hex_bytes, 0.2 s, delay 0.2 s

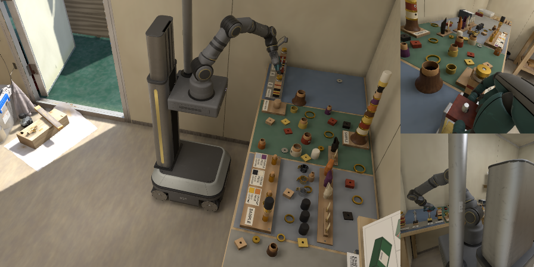R 458 1201 1726, 45 89 -6, -24 5 -97, 20, tips 14 17 91, 14 61 92, 5 37 55. Base. Camera 1318, 0 70 71, 100 -1 0

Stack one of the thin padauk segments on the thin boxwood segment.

7C580187A7C57A7814F0F8038188017FA7E27F68008007F2800800800
